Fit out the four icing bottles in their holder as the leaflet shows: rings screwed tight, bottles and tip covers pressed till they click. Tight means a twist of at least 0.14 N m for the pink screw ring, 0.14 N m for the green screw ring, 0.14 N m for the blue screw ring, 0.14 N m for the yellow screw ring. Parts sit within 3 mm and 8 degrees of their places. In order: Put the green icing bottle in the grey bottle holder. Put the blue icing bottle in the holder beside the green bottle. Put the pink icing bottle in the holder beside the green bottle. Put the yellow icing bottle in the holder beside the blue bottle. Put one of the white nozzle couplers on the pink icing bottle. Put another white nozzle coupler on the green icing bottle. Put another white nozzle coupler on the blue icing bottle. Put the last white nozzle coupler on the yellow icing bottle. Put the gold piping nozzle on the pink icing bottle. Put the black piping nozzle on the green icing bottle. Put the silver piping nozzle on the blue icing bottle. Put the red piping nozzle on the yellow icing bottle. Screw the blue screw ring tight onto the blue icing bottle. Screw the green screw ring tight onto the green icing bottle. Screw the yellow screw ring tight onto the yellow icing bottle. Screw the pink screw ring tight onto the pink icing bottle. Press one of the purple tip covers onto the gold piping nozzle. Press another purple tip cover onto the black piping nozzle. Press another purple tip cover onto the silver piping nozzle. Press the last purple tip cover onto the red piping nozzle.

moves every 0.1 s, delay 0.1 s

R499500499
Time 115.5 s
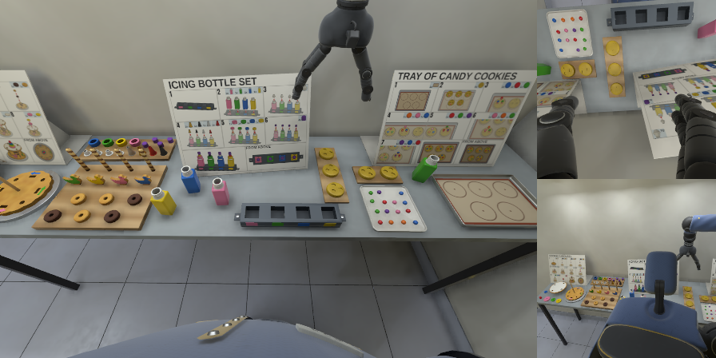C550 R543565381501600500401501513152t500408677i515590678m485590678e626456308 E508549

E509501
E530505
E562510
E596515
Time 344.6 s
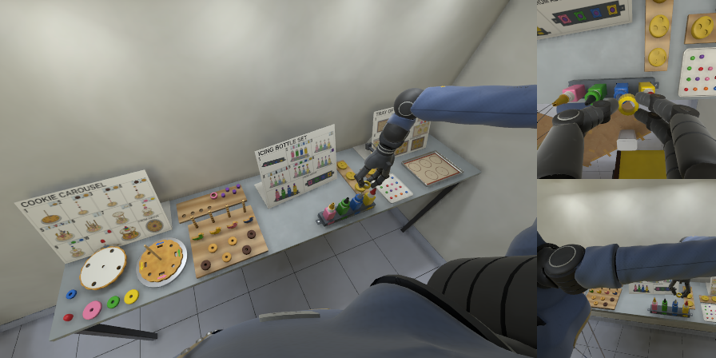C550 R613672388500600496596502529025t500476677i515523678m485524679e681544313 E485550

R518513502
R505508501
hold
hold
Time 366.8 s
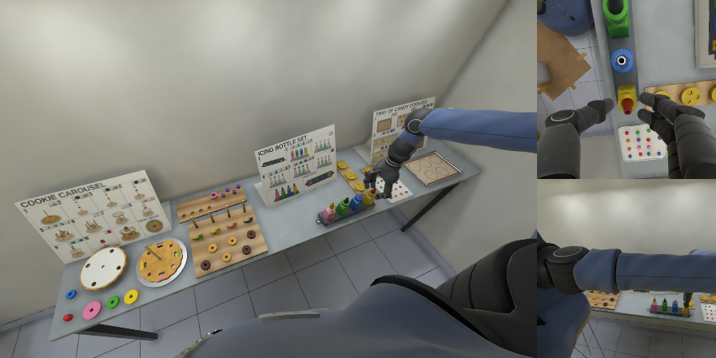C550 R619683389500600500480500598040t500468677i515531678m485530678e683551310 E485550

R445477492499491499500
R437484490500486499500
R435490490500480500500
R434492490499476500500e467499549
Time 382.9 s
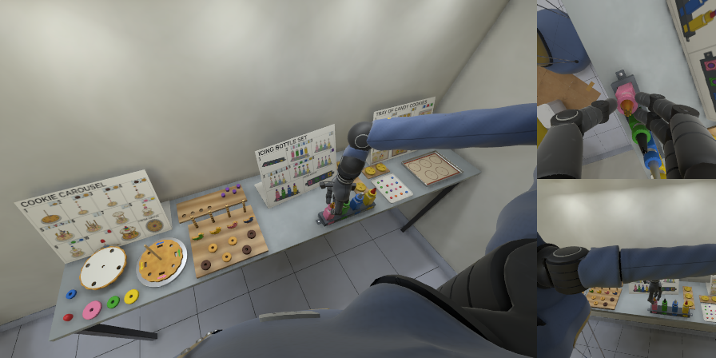C550 R571687369500600500507500600028t500473677i515523678m485524678e667557335 E485550

Ri500504500m500504500
Rt500498499i500502500
hold
Ri500501500m500501499
hold
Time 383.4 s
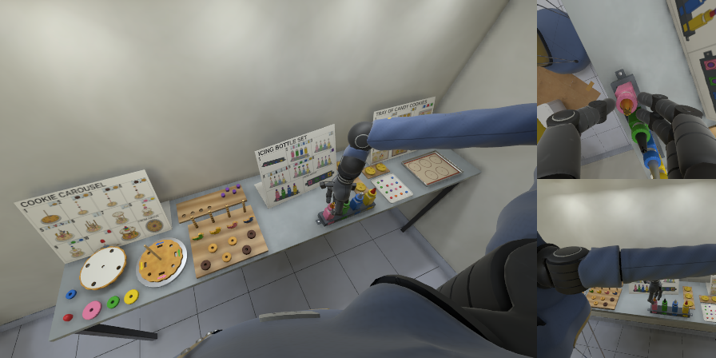C550 R571687369500600500507500600035t500470676i515527678m485528678e667557335 E485550

R500499499500497500500
R500497499500486500500i500501500m500501500
R500496499500474500500
R500496498500462500500e495497506
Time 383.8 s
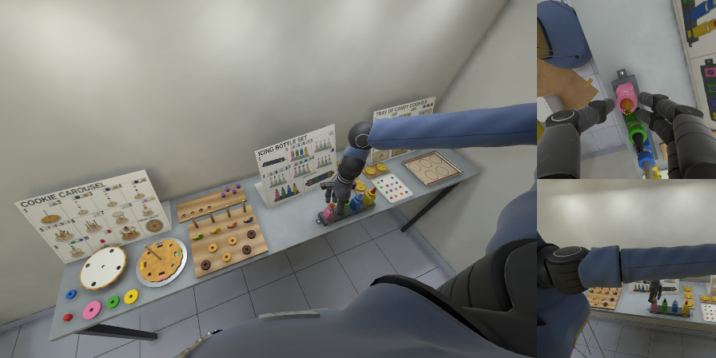C550 R571686369500600500487500599036t500470676i515528678m485528678e667556335 E485550

R501497499500455500500e494495507
R501497500500453500500
R501499499500453499500
R501499499501452500500
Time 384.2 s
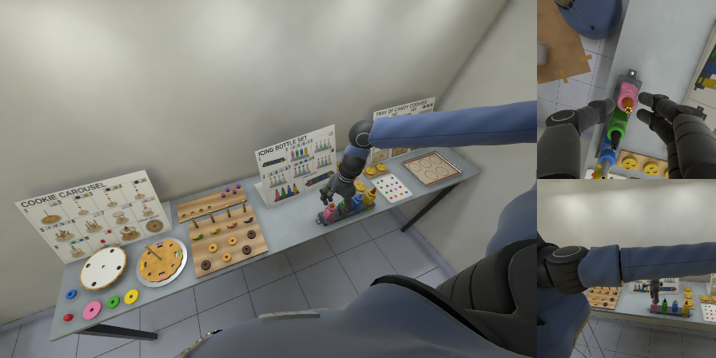C550 R571685369500600500428500569036t500470676i515528678m485528678e666555335 E485550

R500499500501452500500e495498506
R500499499500452500500
R500499500500452500500
R500500500500452500500e493497508
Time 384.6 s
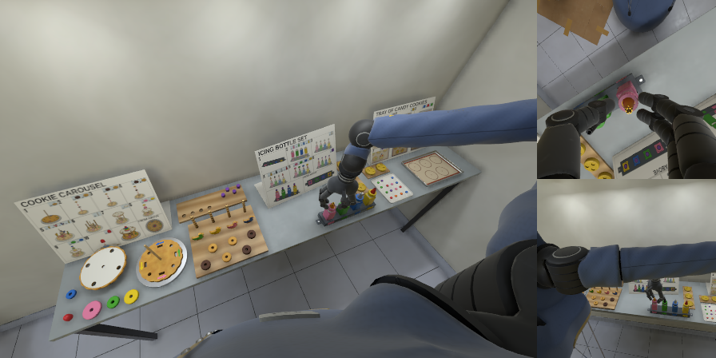C550 R571685370500600500400500497036t500470676i515528678m485528678e667554335 E485550

R500500500501452500500
R500499500501451500500
R499499499501452500500e494497507
R499499499500452500500
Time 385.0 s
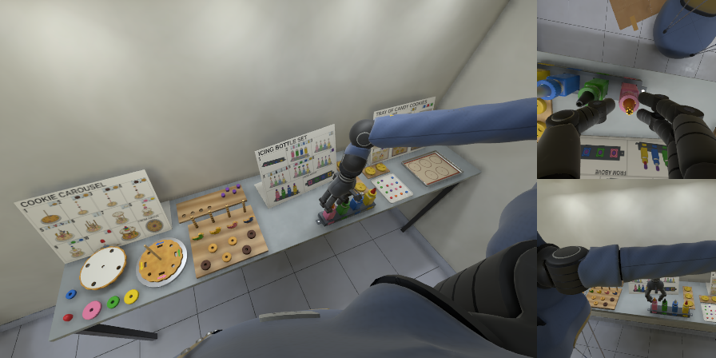C550 R571685370500600500421500439036t500470676i515528678m485528678e666552336 E485550

R499499500500452500500
R499499500500452500500
R499499499501452500500e494497507
R499500499501452500500
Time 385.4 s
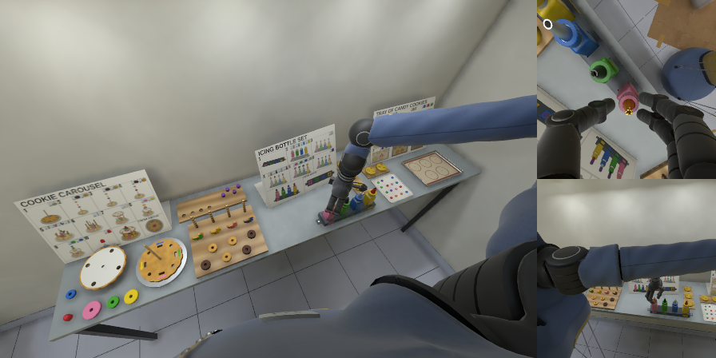C550 R571685370500600500489500401036t500470676i515528678m485528678e666551336 E485550

R499501499501452500500
R499502498500454500500e493499508
R499502498500459500500
R499502499500468500500t500503500i500497500m500497500
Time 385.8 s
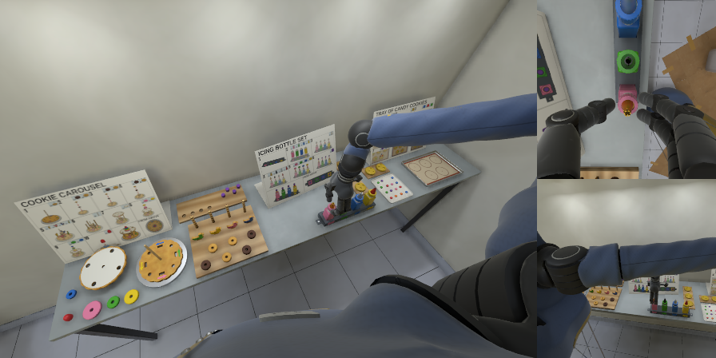C550 R571686370500600500550500413036t500470676i515528678m485528678e665551338 E485550

R500502498500483500500t500504500i500496500m500496500
Ri500496500m500496500
Rt500504500i500496500m500496500
R500499499501500500500t500504500i500496500m500496500
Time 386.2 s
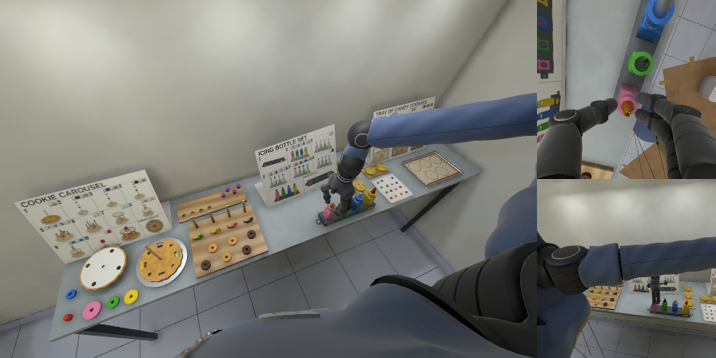C550 R571686370500600500558500418027t500474676i515524678m485525678e665551338 E485550

Rt500499500i500496500m500501500
R500500499500500500500i500499500m500501500
Rt500504499i500498499m500496499
Rt500509498i500495498m500493498
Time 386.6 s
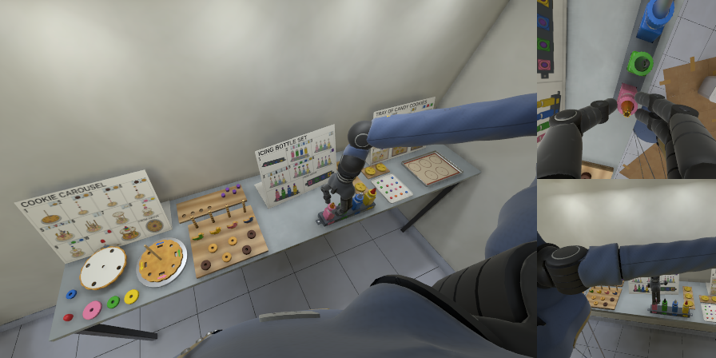C550 R571686370500600500558500419028t500474676i515522678m485525678e665551338 E485550

Rt500507499i500496499m500494499
R500499499500502500500t500507498i500495498m500494498
R500499499500512500500m500493498
R500500499500524500500t500507497i500494498e496501505
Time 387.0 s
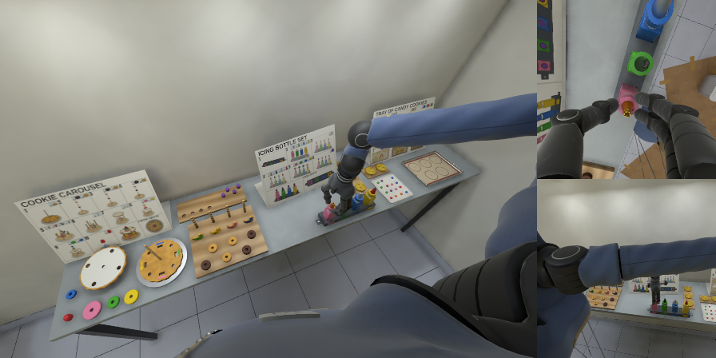C550 R571686370500600500548500412025t500476676i515522677m485524678e665551338 E485550

R501500499500536500500t500507498
R501500499500544500500t500508498m500492498
R500500499500548500500t500509497i500493498m500491497e495503505
R500500499500548500500t500510497i500492498m500490497
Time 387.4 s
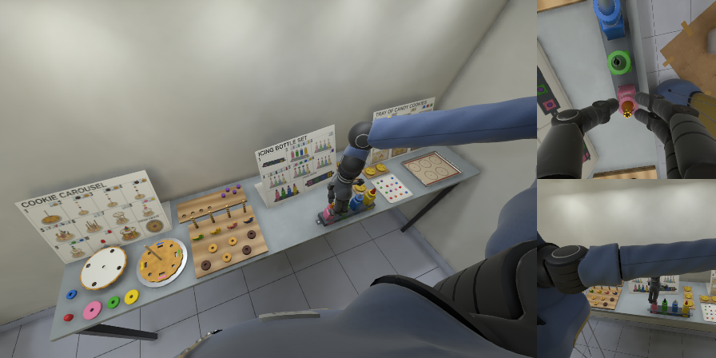C550 R571687370499600500494500400024t500476676i515522677m485524678e665552337 E485550

R500500499500548500500
R500500499500549500500e496502505
R500500499500548500500
R500499500500548500500
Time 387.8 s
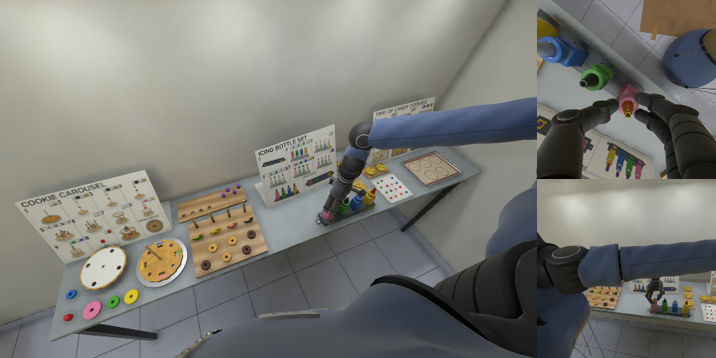C550 R571686370500600500424500435024t500477676i515522678m485524678e666553336 E485550

R500500500500548500500
R500500500500548500500e496503505
R500500500500549500500
R500500500500549500500
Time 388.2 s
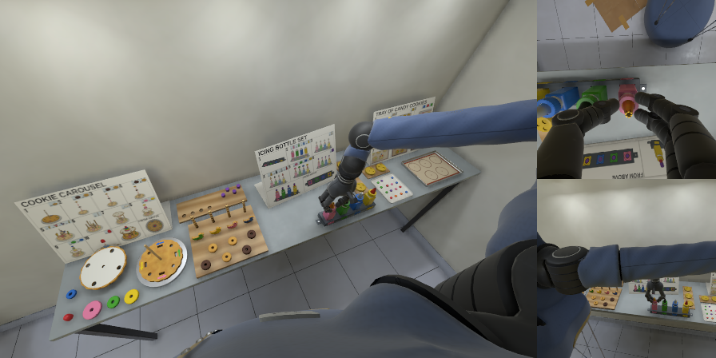C550 R571686370500600500400500492024t500477676i515522678m485524678e666554336 E485550

R500500500500548500500e494503506
R500500500500548500500
R500500501500548500500
R500500501500548500500e496503505
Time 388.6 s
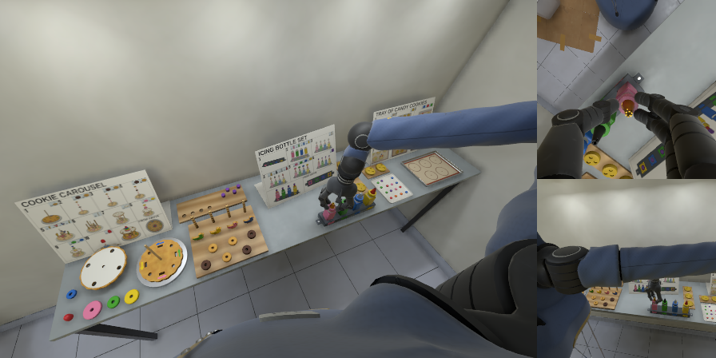C550 R571687369500600500425500566024t500476676i515522678m485523678e666556336 E485550

R501500500500549500500
R501500500500549500500
R501501500500548500500e496505504
R501500501500542500500
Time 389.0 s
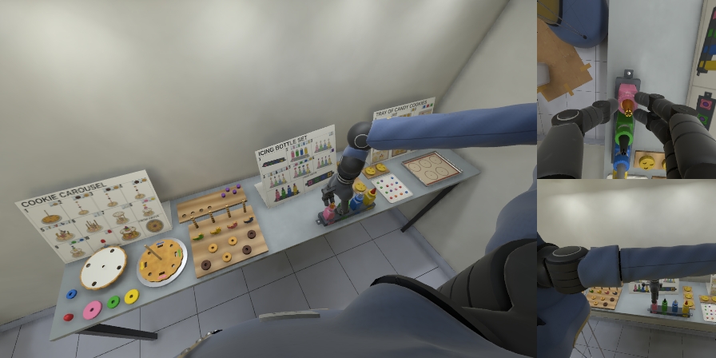C550 R571686369500600500485500599024t500476676i515521678m485522677e666557336 E485550

R501500500500534500500
R501500500500521500500t500512496m500493498
hold
hold
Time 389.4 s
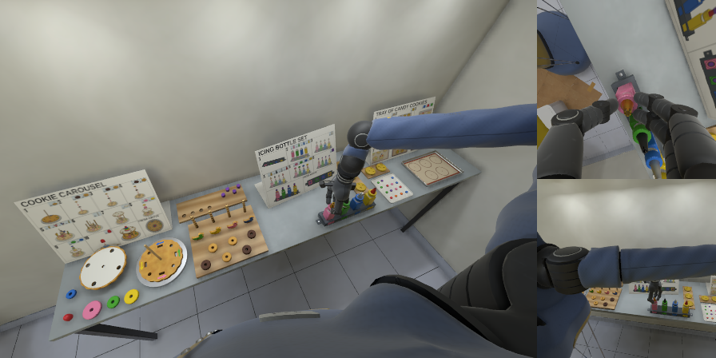C550 R570686369500600499511501599023t500476677i515521678m485522677e667557335 E485550

Rt500510497i500494498m500495499
Rt500504498i500497499m500498499
Rt500499500i500501500m500501500
Rt500498500i500502500m500502500
Rt500498500i500503500m500503500
R501500499t500497500i500504500m500504500
Rt500497500i500504500
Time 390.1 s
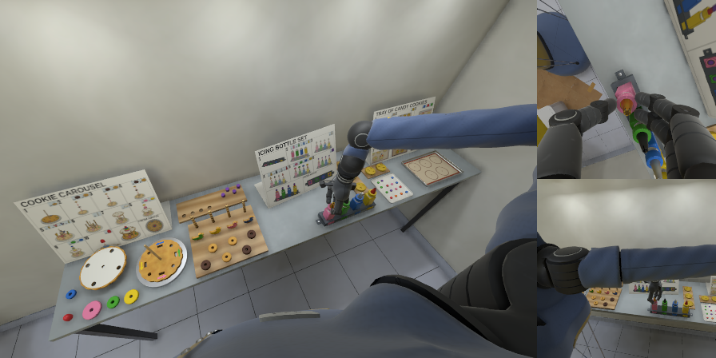C550 R571686369500600499510501599031t500471677i515525678m485526678e666557335 E485550

hold
Rt500499500i500503500
R500498499501491500500m500501500e493497507
R500497499501479500500m500501500
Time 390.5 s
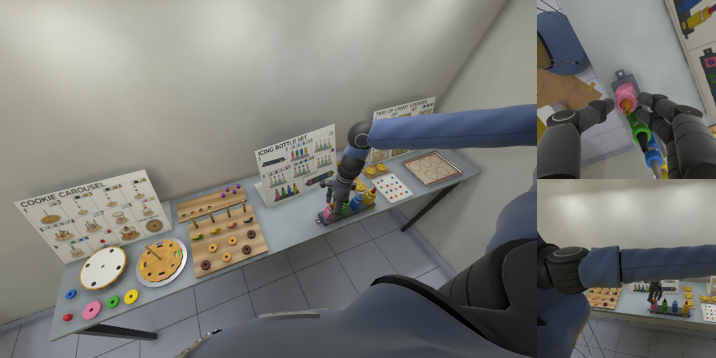C550 R571686370500600500501500600035t500470677i515528678m485527678e666557335 E485550

R500496499500466500500
R501497498500456500500m500501500
R501497499500451500500e495497506
R501498499500451500500
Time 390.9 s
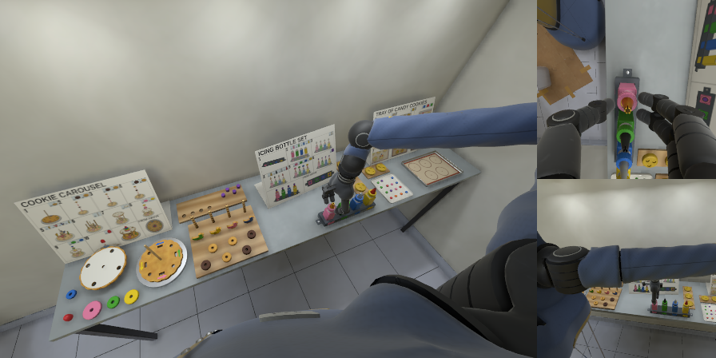C550 R571685369500600500448500585036t500470677i515528678m485528678e667556335 E485550

R500499500501453500500
R500500499501453500500e494500506
R500500499500453500500
R501499500500453500500e494496507
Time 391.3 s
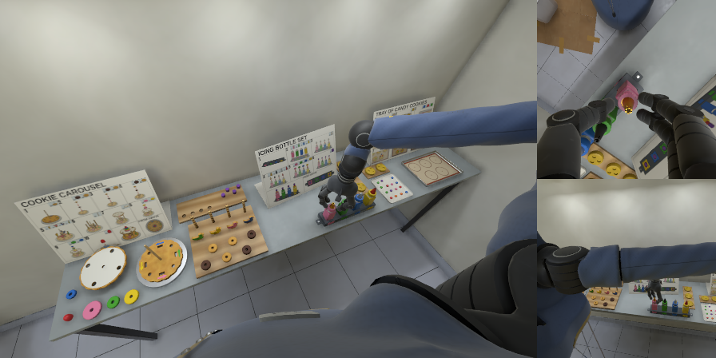C550 R571685370500600500405500532036t500470677i515528678m485528678e667555335 E485550

R501499500501453500500
R500499500501452500500
R500501499500452499500
R499500500500452500500e492498509
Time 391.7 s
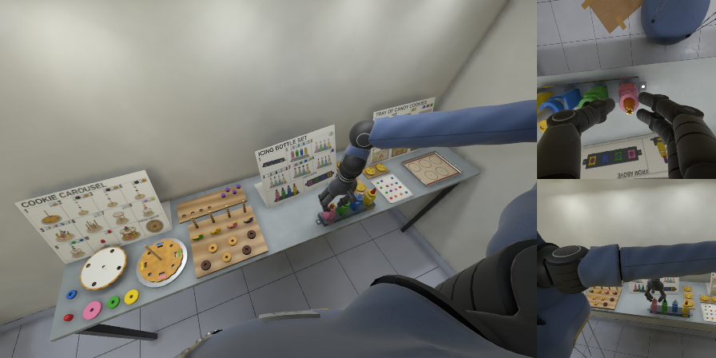C550 R571686370500600500411500455036t500470677i515528678m485528678e666554336 E485550

R499499499500453500500
R499499499501452500500
R499499499501452500500e494498507
R499499499501453500500
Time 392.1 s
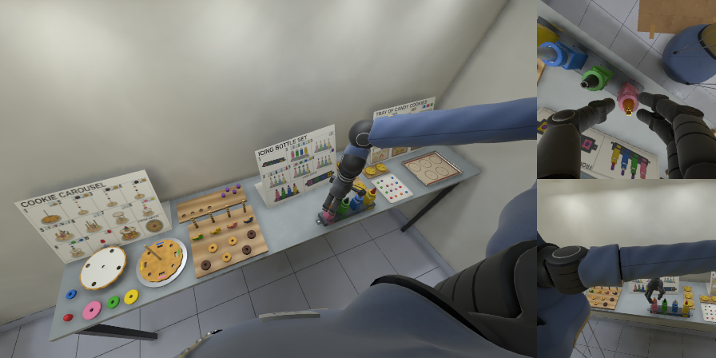C550 R571685370500600500454500411036t500470677i515528678m485528678e666552336 E485550

R499499500500453500500e492496509
R499500500500452500500
R499500499500451500500
R500500498501450500500e494499506
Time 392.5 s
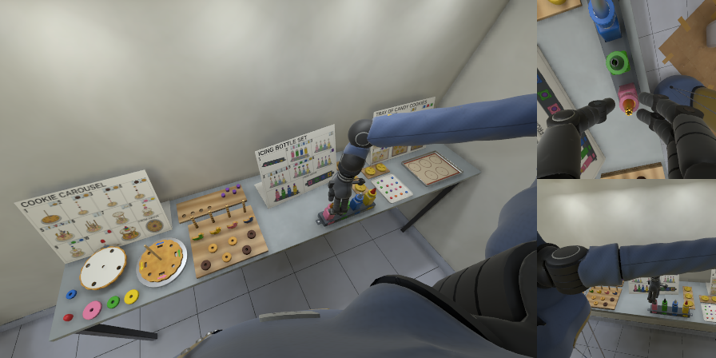C550 R571685370500600500532500405036t500470677i515528678m485528678e665551337 E485550

R499499498501450500500
R499500498500451500500e494497508
R499501498500452500500
R499502499500454500500e493497509
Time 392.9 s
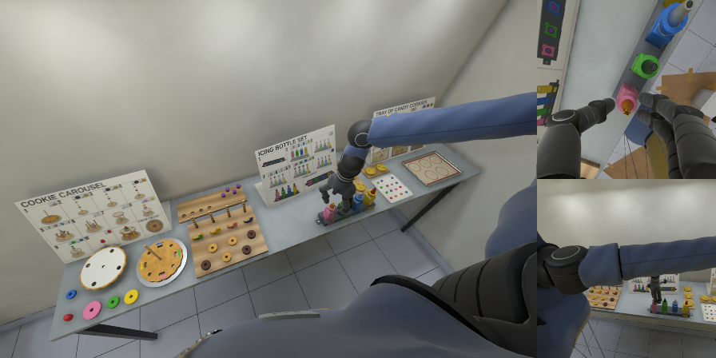C550 R571686370500600500587500450036t500470677i515528678m485528678e664550338 E485550

R499503499500461500500
R500502499501471500500t500506500i500496500m500496500
R500501498500484500500
R500500498i500496500m500496500
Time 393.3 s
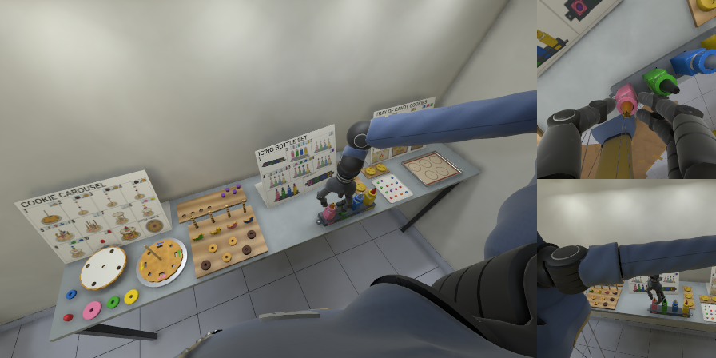C550 R570687370500600500599500483030t500473677i515526678m485526678e664550339 E485550

Rt500500499i500496500m500496500
Ri500496500m500501500
Ri500496500m500501500
Ri500496500
Ri500496500
Rt500503499i500498499m500497499
Rt500507498i500496498m500494498
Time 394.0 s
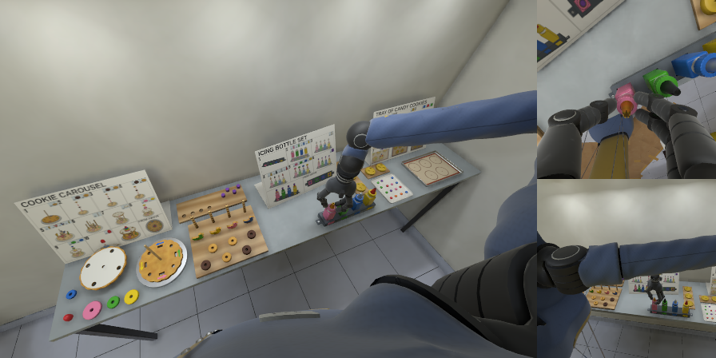C550 R570687370500600499599500483028t500473676i515520678m485525678e664550339 E485550

R500499499500503500500m500495499
R500499499500513500500t500507498i500495498m500496499
R500500499500525500500t500508498i500494498m500495499
R500500499500537500500t500509497m500493498e498501504
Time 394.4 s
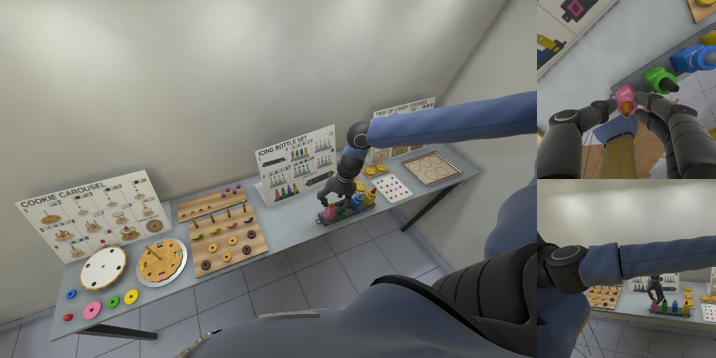C550 R571687370500600499591500459025t500475676i515520677m485524677e664550339 E485550

R500499499500544500500t500511497i500492498m500491498
R501499499500547500500t500512496i500491497m500490497
R501500499500548500500t500513496i500489497m500489497e497504503
R501500499500549500500i500489496
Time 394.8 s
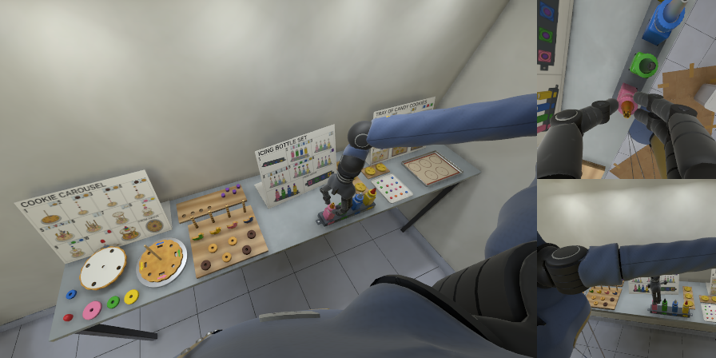C550 R571686370499600500543500410024t500476676i515520678m485524678e665551337 E485550

R500500499500548500500t500513495i500489496m500488496
R500500499500549500500t500513496m500487496e494504505
R500500500500548500500
R500500500500548500500
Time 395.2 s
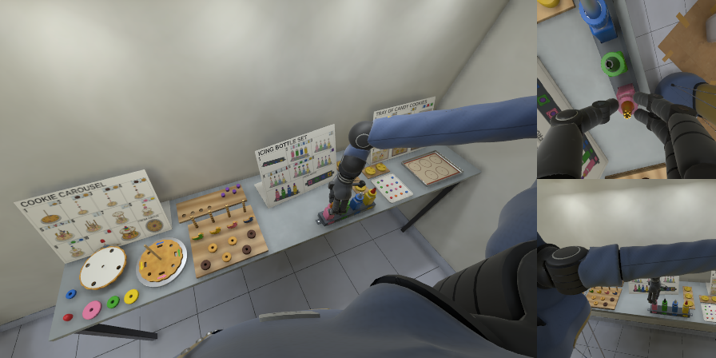C550 R571687370499600500474500404023t500476676i515520678m485524678e666552337 E485550

R500500500500548500500e494502506
R500500500500549500500
R500500500500549500500
R500500500500549500500
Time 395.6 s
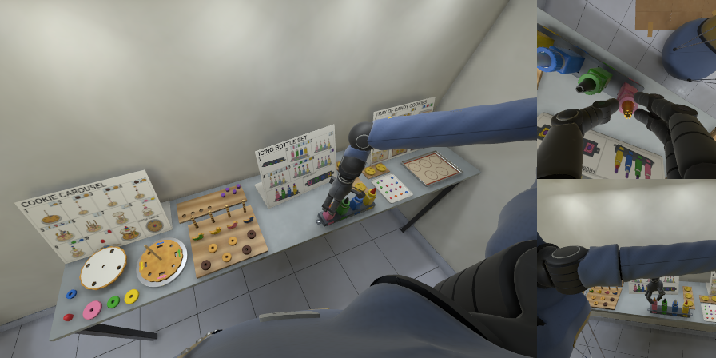C550 R571687370500600500417500445023t500477676i515521678m485524678e666554336 E485550

R500500500500549500500e496503505
R500500500500549500500
R500500501500548500500
R501500501500548500500t500512496i500486496e496502505
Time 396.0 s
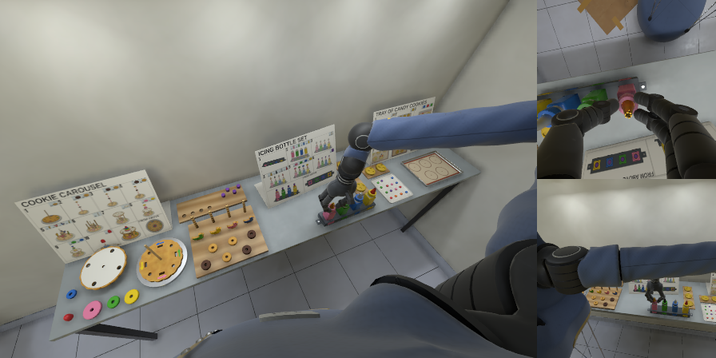C550 R571687369500600500400500504023t500477676i515521678m485523678e666555336 E485550

R501500501500549500500
R501500501500548500500
R501501501500541500500
R502502501500533500500i500490496
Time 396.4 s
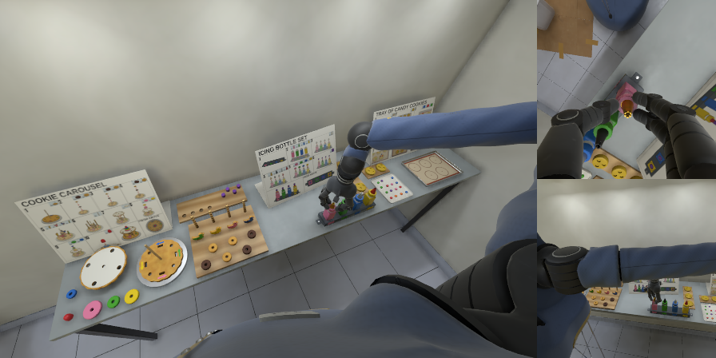C550 R571686370500600500424500565018t500478675i515517677m485520677e667556336 E485550

R503504501500520500500t500507498i500495498m500495499
Rt500502499i500498499m500499500
Rt500499500i500501500m500501500
hold
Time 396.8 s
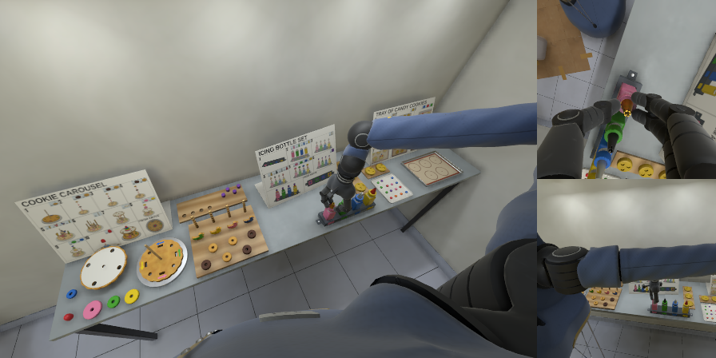C550 R571686370500600500437500577018t500478675i515517677m485521677e667557336 E485550

R503504500
R502502500t500499501i500502501m500502501
R502501500t500495501i500506501m500505501e494497507
Rt500493502i500510502m500507502e494497507
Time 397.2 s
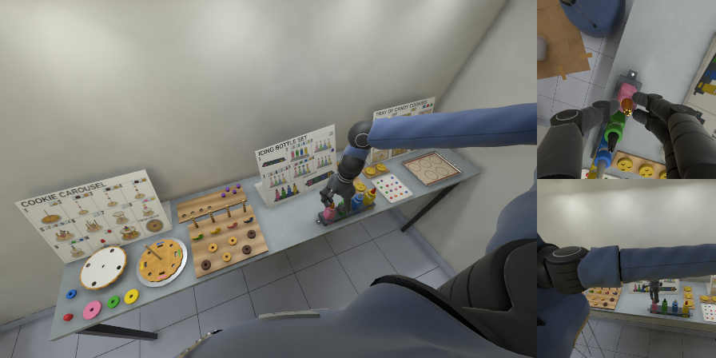C550 R571686370500600500437500578024t500476675i515521677m485523677e666556336 E485550

Rt500493502i500510501m500506501
R501501497500490500500t500494502i500508501
R499499497500478500500t500498500i500503500
R499498498501465500500
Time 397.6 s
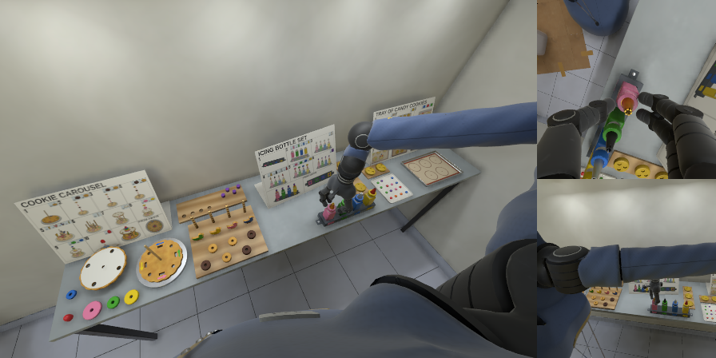C550 R571687369500600500426500567037t500469677i515529678m485528678e666556335 E485550

R500498499501457500500
R500500499500453500500e494499507
R500502500500452500500
R500503500501456500500e492499508
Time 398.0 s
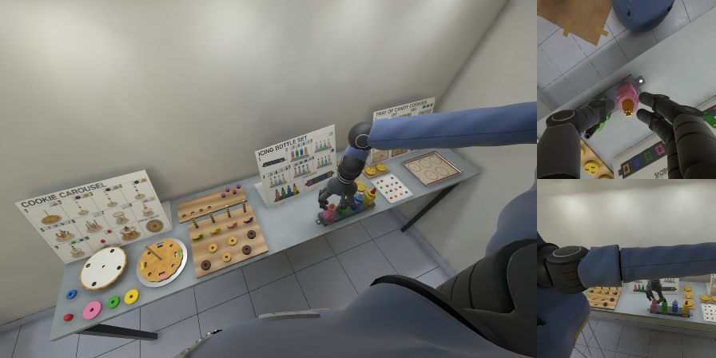C550 R571687370500600500400500499036t500470676i515529678m485528678e666555336 E485550

R500503499501463500500
R500502499501473500500t500505500i500495500m500495500
R500501499500487500500
Ri500495500m500495500
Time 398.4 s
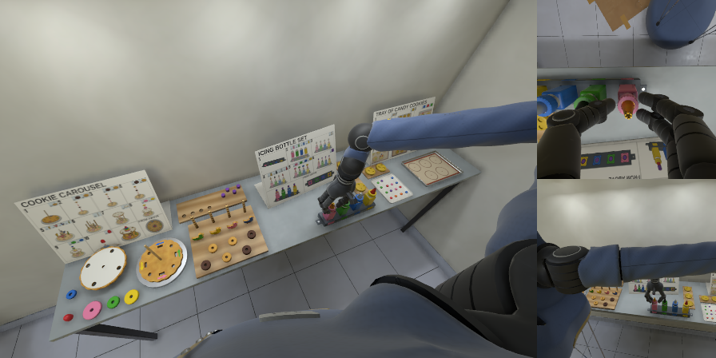C550 R571688370500600500405500467030t500473676i515526678m485525678e666555336 E485550

Rt500505500i500495500m500494500
Rt500499500i500495500m500499500
Rt500502499i500498499m500498499
Rt500508497i500494497m500493497
Rt500514495i500491496m500489496
Rt500511496i500492497m500491497
Rt500510497
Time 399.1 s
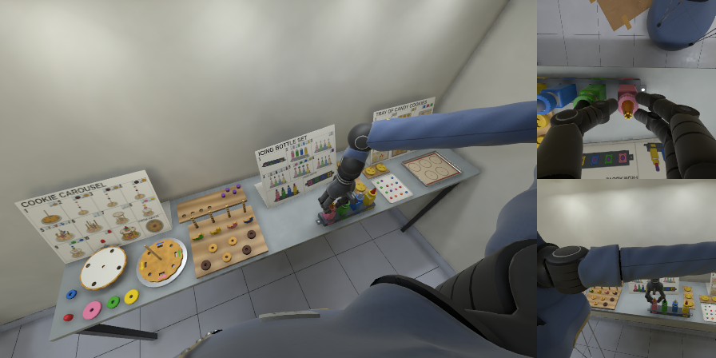C550 R571688370500600500405500468025t500476676i515523678m485523678e666555336 E485550

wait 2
R500499499500510500500
R500499499500523500500
R500499498500535500500e494501506
R500499498500543500500t500512496i500491498m500489497
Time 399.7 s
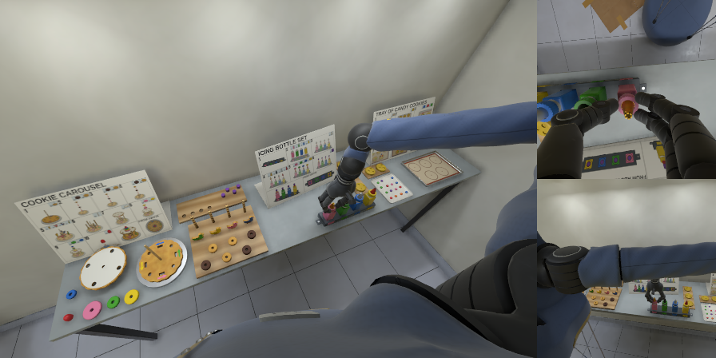C550 R571688369500600500400500497025t500476676i515522677m485524678e666555336 E485550

R500499499500541500500t500513495i500490497m500487496
R500499500500533500500t500514495m500486496
R500500502500520500500i500493498m500484495
Ri500495498
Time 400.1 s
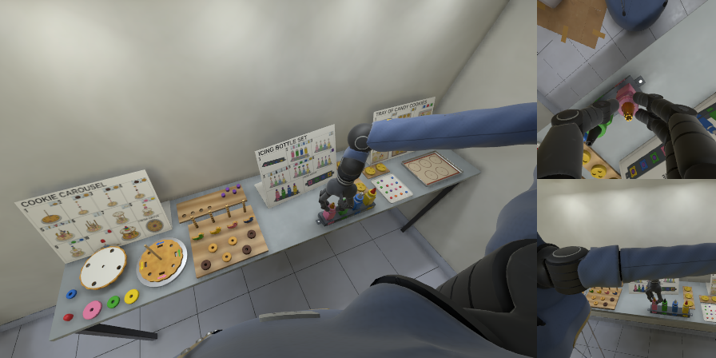C550 R571688369500600500408500540023t500477676i515519677m485525679e666556336 E485550

hold
hold
Rt500508497i500498499m500490497
Rt500501500i500499500m500498500
Rt500499500i500501500m500501500
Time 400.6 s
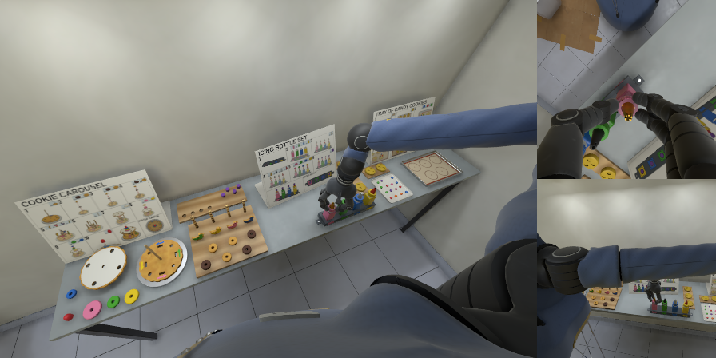C550 R571688369500600500410500543025t500475676i515520677m485525679e666556336 E485550

Rt500498500i500502500m500503500
Rt500497500i500503500m500504500
R501500500t500496500i500506500m500505500
Rt500495500i500507500m500503500
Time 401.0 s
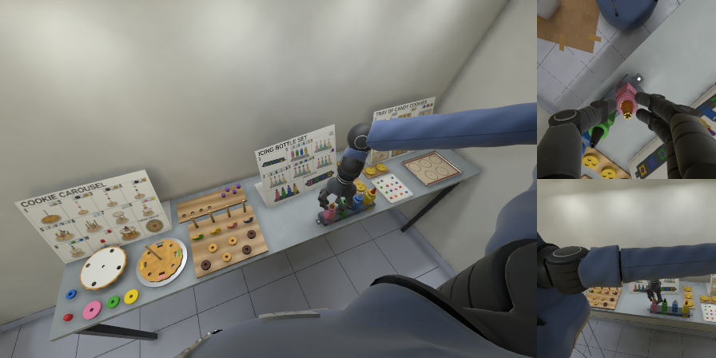C550 R571688369500600500410500544032t500472676i515524677m485529679e666556336 E485550

Rt500497500i500508500
Ri500504500m500500499
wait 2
Ri500499501
hold
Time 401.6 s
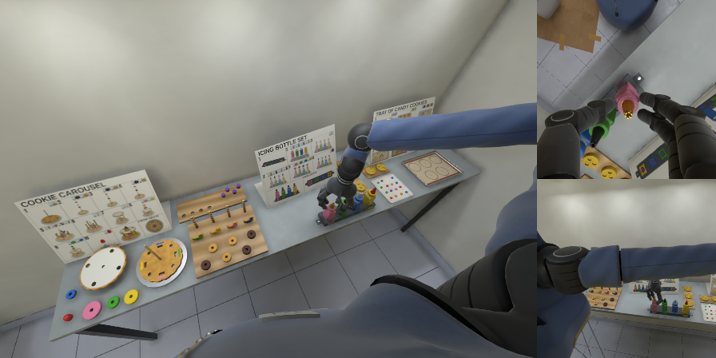C550 R571688369500600500410500543038t500469676i515530678m485530678e666556336 E485550

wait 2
R500492499
R500482499
R502469499500498500500e502487499
R504461500500495500500e502483498
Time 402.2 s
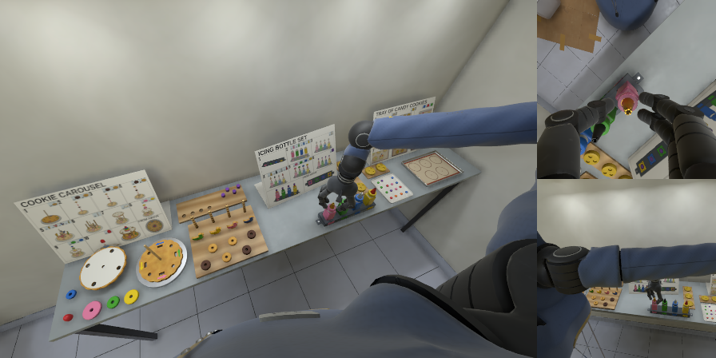C550 R571681369500600500409500542038t500469676i515529678m485530678e668554334 E485550

R511466504500493499500
R520480507500491499500
R529501511500489500500
R534520513500487500500
